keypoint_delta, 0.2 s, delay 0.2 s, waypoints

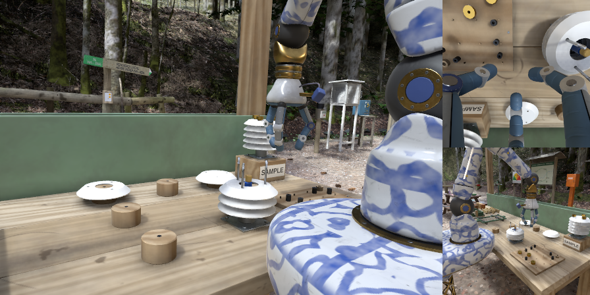R 150 104 745, 0 100 0, -100 0 -9, 44, tips 0 -37 147, 23 13 147, -23 13 147. Camera 266, 1 16 99, 100 -4 0

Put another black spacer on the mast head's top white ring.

R519550519477500513527500491t500511499i490494499m508495499
